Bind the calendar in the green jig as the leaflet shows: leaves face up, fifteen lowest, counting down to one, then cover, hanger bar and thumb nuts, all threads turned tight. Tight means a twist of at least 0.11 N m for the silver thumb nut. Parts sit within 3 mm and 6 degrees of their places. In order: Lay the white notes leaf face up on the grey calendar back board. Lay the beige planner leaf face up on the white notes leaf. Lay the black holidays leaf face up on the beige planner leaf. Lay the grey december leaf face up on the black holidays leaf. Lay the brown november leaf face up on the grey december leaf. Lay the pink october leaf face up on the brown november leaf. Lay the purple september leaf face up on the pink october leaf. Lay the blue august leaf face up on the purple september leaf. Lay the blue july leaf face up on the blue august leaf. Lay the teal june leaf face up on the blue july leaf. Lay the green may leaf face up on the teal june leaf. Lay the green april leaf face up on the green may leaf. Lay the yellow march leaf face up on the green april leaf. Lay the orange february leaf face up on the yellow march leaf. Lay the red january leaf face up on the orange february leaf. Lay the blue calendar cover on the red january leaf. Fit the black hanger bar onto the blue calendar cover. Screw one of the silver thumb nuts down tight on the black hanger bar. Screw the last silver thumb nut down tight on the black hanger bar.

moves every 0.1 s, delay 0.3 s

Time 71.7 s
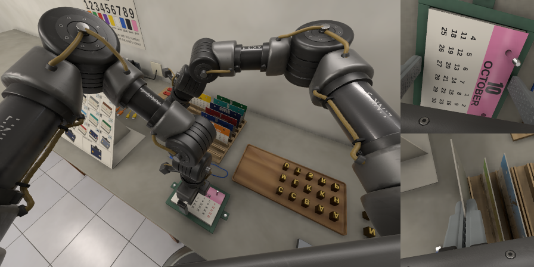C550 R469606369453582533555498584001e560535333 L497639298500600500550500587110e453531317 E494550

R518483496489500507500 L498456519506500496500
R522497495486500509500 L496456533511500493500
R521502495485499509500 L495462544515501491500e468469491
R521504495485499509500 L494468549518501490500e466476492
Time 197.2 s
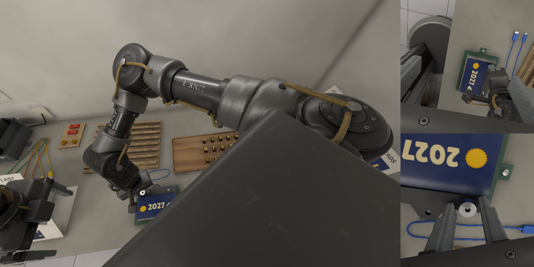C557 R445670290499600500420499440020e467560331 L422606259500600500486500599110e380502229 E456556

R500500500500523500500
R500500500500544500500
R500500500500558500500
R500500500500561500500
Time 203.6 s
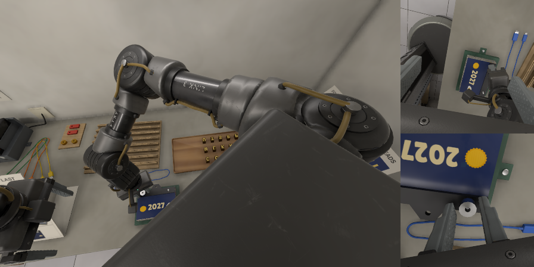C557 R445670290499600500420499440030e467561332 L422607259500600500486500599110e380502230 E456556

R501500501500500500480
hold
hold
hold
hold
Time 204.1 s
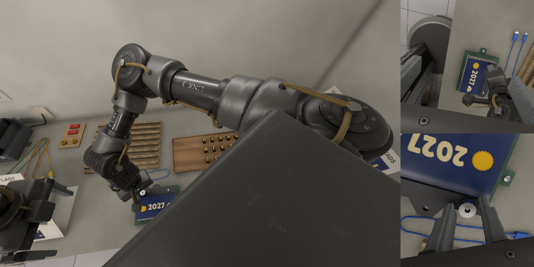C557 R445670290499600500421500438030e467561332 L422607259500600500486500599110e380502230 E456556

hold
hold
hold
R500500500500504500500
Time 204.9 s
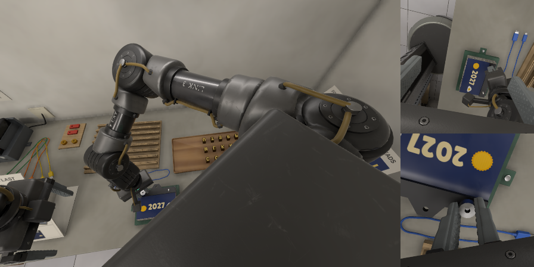C557 R445670291500600500415500447019e467561332 L422607259500600500486500599110e380502230 E456556

R500500499500561500500
R500500499500562500500
R500500500500562500500
R500500500500561500500
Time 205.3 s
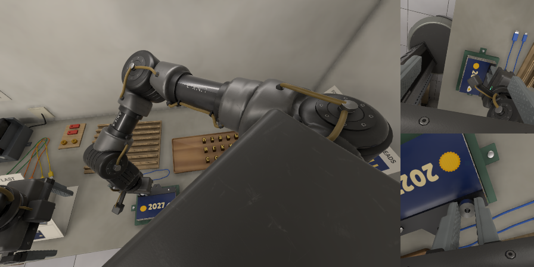C557 R445670290500600500403500523019e470568334 L422607259500600500486500599110e380502229 E456556

R500500500500560500500
R500500500500561500500
R500500500500561500500e502504501
R500500499500562500500e500500500
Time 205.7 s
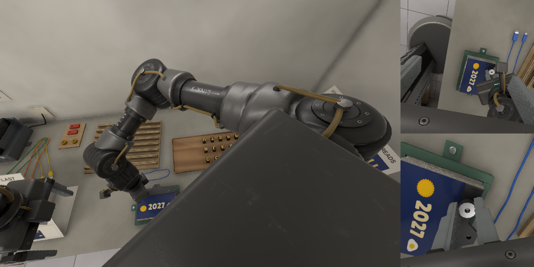C557 R445670290500600500451500587019e474574336 L422607259500600500486500599110e380502230 E456556

R500500499500561500500e498497499
R500500499500561500500e500500500
R500500500500562500500e499498500
R500500500500561500500e500500500
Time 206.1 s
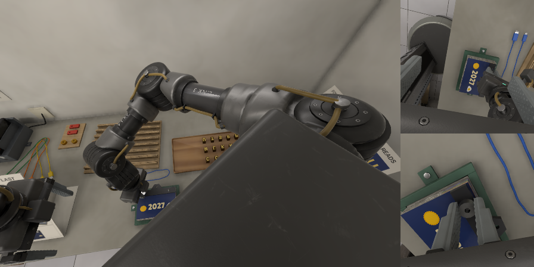C557 R445670291500600500531500595019e474575336 L422607259500600500486500599110e380502230 E456556

R501500500500561500500e501502500
R500500500500561500500e500500500
R500500500500562500500
R500500500500561500500e499498500
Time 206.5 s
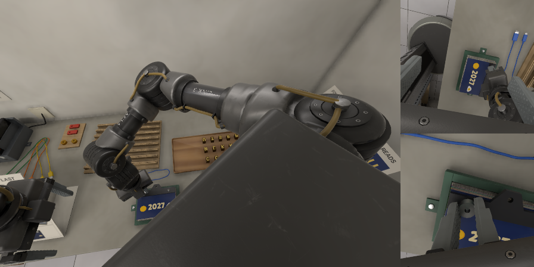C557 R445670291500600500591500541019e474575336 L422607259500600500486500599110e380502230 E456556

R501500500500561500500
R501500500500561500500e498496499
R501500500500561500500
R500500500500561500500e498497499
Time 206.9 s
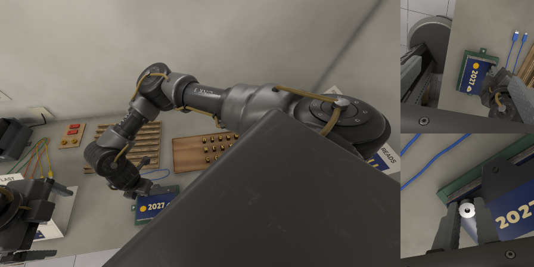C557 R445670291500600500592500461019e475575336 L422606259500600500486500599110e380502229 E456556

R500500500500562500500e499500499
R500500500500562500500
R500500499500562500500
R500500500500558500511e501503500
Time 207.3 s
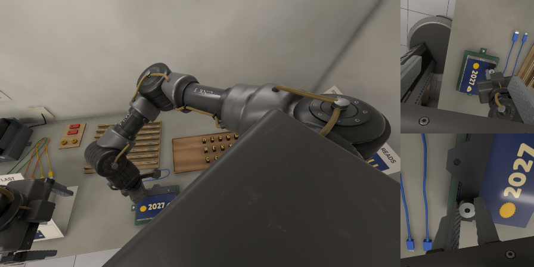C557 R445670291500600500534500406019e474575336 L422607259500600500486500599110e380502230 E456556

R500500500500538500500
hold
R500500500500503500500
R500500500500496500500
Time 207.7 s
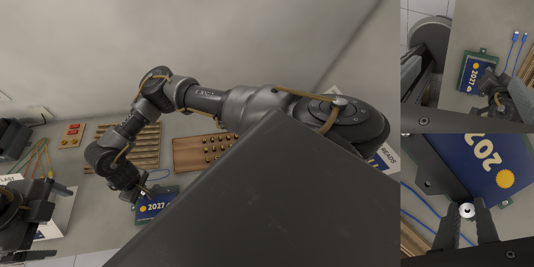C557 R445670290500600500462500408019e475577336 L421606259500600500486500599110e380502229 E456556

R501500500500477500500e496492499
R501500500500455500500
R500499500500442500500
R500499499500439500500e492485496
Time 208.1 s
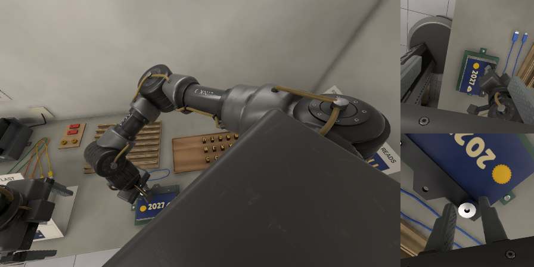C557 R445670290500600500469500405030e475576336 L422606259500600500486500599110e380502229 E456556

R500499500500439500500
R500500500500438500500e491482495
R500500500500439500500
R500500500500439500500
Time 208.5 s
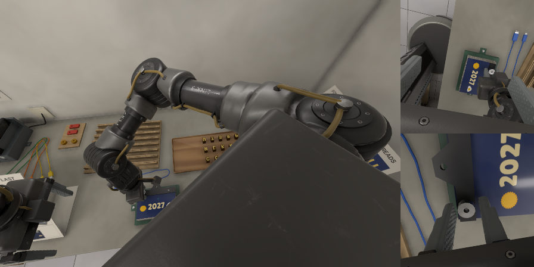C557 R445670291500600500546500411030e472570335 L422606259500600500486500599110e380502230 E456556

R500500500500439500500
R500500500500438500500e496494496
R500499500500439500500e499498499
R500500500500439500500e500500500
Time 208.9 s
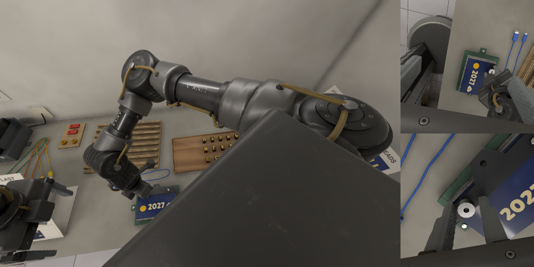C557 R445670291500600500597500474030e469565333 L422606259500600500486500599110e380502229 E456556

R500500500500439500500e500501500
R500500500500438500500e500500500
R500500500500438500500e501501501
R500500500500439500500e499498499
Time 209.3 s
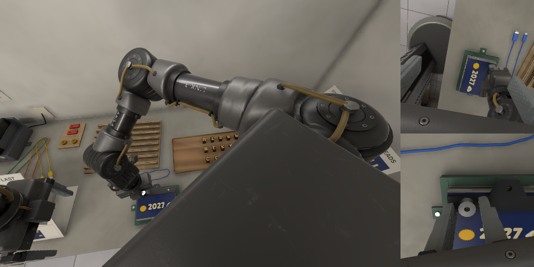C557 R445670290500600500584500554030e469564333 L422606259500600500486500599110e380502229 E456556

R500500500500439500500e500500500
R500499500500439500500e499498499
R500500500500439500500e500500500
R500500500500439500500e499499499
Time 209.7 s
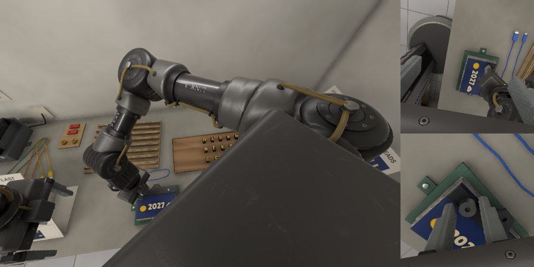C557 R445670290500600500517500599030e468564333 L422606259500600500486500599110e380502230 E456556

R501500500500439500500e500501500
R501499500500439500500e500499500
R500500500500439500500e500500500
R500500500500438500500e500499500
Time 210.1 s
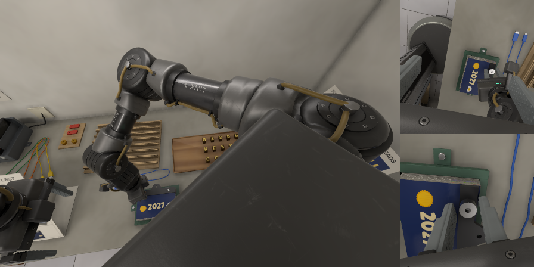C557 R445670290500600500439500580030e468563333 L422606259500600500486500599110e380502229 E456556

R500500500500439500500e502503502
R500499500500438500500
R500500500500439500500
R500500500500443500500
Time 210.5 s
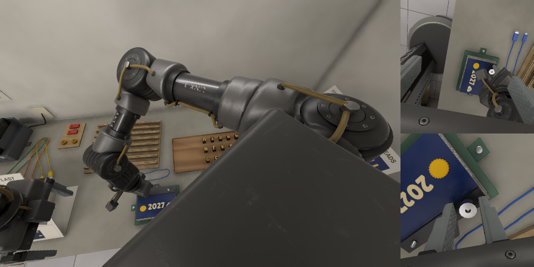C557 R445670290500600500400500509030e468564333 L422607259500600500486500599110e380502230 E456556

R501500499500462500500
R500500499500483500500
R500500500
hold
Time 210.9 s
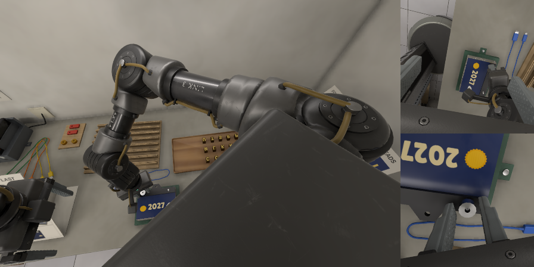C557 R445670290500600500420500441030e467560331 L422607259500600500486500599110e380502230 E456556

hold
R500500500500500500480
hold
hold
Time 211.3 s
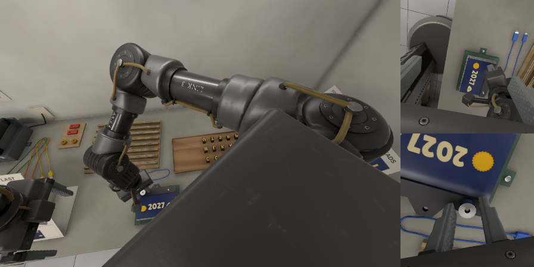C557 R445670290500600500421500438030e466560331 L422607259500600500486500599110e380502229 E456556

hold
hold
hold
R500499500500512500500
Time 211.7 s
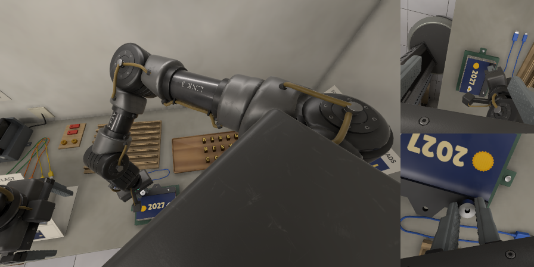C557 R445671290500600500421500438020e466560331 L422607259500600500486500599110e380502230 E456556

R500499500500534500500
R500500500500553500500
R500500500500560500500
R501499500500561500500
R501500500500561500500
R500500499500562500500
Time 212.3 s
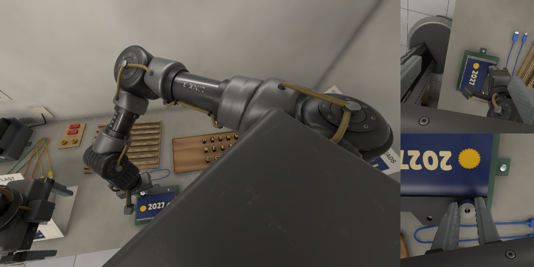C557 R445671290500600500402500482020e469564333 L422607259500600500486500599110e380502230 E456556

R500500499500562500500
R500500500500562500500
R500500500500561500500
R500500500500561500500
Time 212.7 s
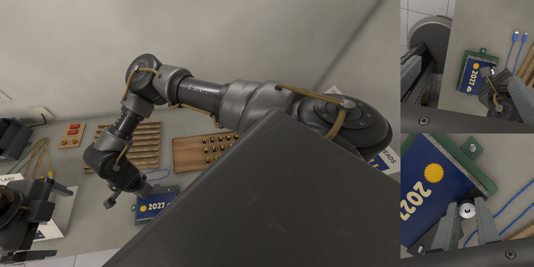C557 R445671290500600500421500561020e472571335 L422607259500600500486500599110e380502229 E456556

R500499500500561500500e501503500
R500499500500561500500e500500500
R500500499500560500500e497495499
R500500499500561500500
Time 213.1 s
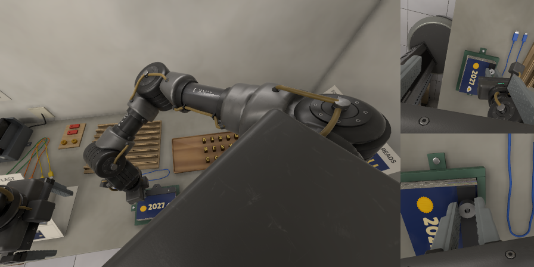C557 R445671291500600500491500600020e475576336 L422607259500600500486500599110e380502229 E456556

R501499499501561500500e499499499
R501500500500561500500e500500500
R501500500500561500500e499497500
R501500500500561500500e501500501
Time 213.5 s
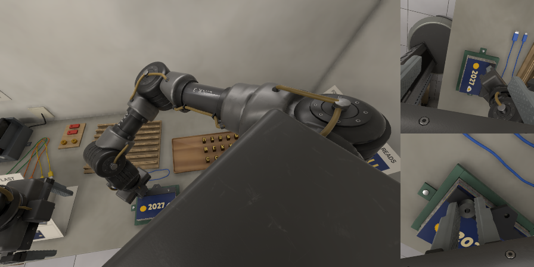C557 R444670291500600500567500574020e475576336 L422606259500600500486500599110e380502229 E456556

R501500500500561500500e500500500
R500500500500562500500e500500500
R500499500500562500500e501503500
R500499500500561500500e500500500
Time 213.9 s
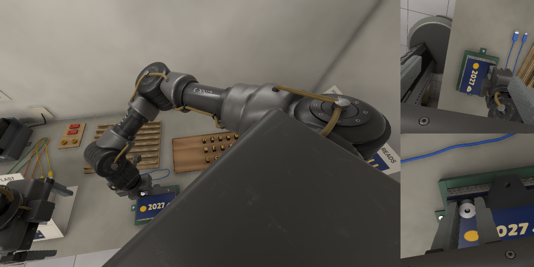C557 R445671291500600500600500501020e475576336 L422607259500600500486500599110e380502230 E456556

R500500500500561500500
R500500500500561500500e499498500
R500500499500562500500e500500500
R500500500500561500500
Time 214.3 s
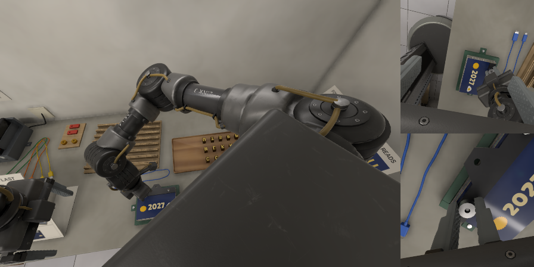C557 R445671291500600500568500427020e475576336 L422606259500600500486500599110e380502229 E456556

R500499500500561500500
R500499500500549500510e505510501
R501500500500527500500
hold
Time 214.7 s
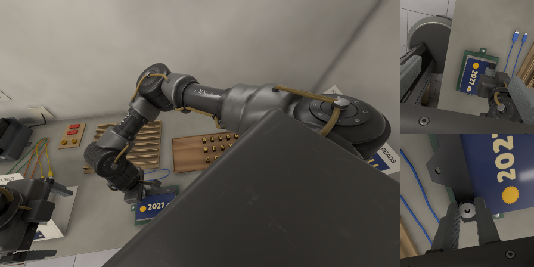C557 R445671291500600500493500400020e476578337 L422606259500600500486500599110e380502230 E456556

R501500500500501500500
R500500500500488500500
R500500500500467500500
R500500500500449500500
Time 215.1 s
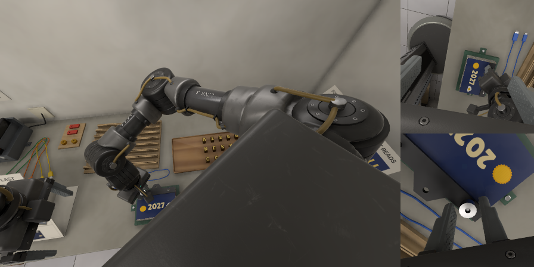C557 R445671290500600500460500409030e476580337 L422606259500600500486500599110e380502229 E456556

R500499500500442500500e493484499
R500499500500441500500
R500499500500440500500
R500500499500440500500e492486496
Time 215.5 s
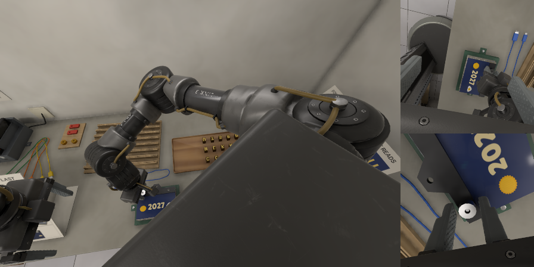C557 R445671291500600500505500400030e475576336 L422606259500600500486500599110e380502229 E456556

R500500500500440500500
R500500500500441500500
R500499500500441500500e491483494
R500500500500441500500
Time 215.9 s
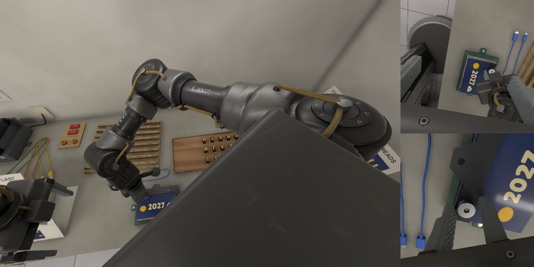C557 R445671290500600500576500435030e472570335 L422606259500600500486500599110e380502230 E456556

R500500500500441500500
R500500500500441500500e497495497
R500499500500440500500e499498499
R500500500500440500500e501501501
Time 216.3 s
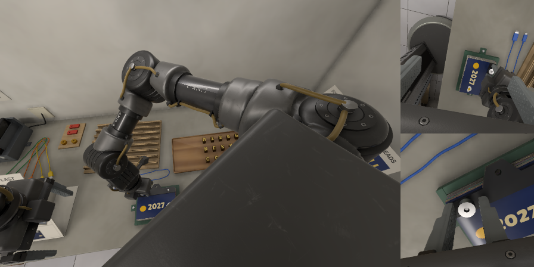C557 R445671291500600500600500509030e469564333 L422606259500600500486500599110e380502229 E456556

R500500500500441500500e500501500
R500500500500441500500e500501500
R500500500500440500500e500500500
R500500500500440500500e500500500
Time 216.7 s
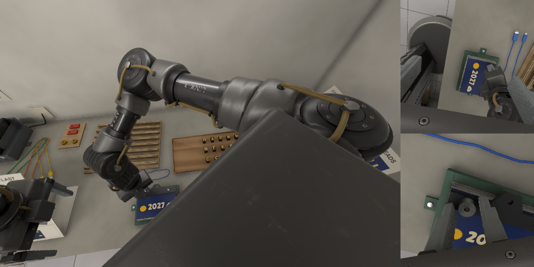C557 R445671290500600500563500578030e468564333 L422607259500600500486500599110e380502230 E456556

R500500500500441500500e500499500
R501500500500441500500e500500500
R501499500500441500500e500500500
R500500500500440500500e500501500
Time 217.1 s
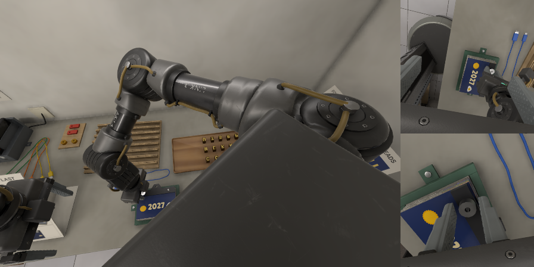C557 R445671291500600500488500599030e468564333 L422606259500600500486500599110e380502230 E456556

R500500500500440500500e500500500
R500500500500441500500e500500500
R500499500500441500500e500500500
R500499500500441500500e501501501
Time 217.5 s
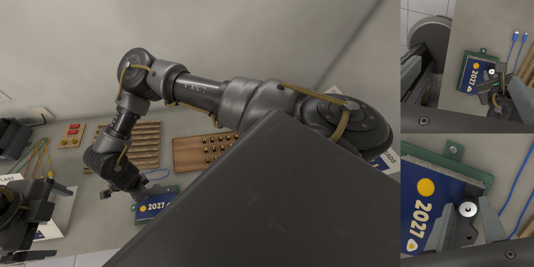C557 R445670290500600500420500560030e468564333 L422606259500600500486500599110e380502229 E456556

R500500500500440500500
R501500500500452500500
R500500500500474500500
hold
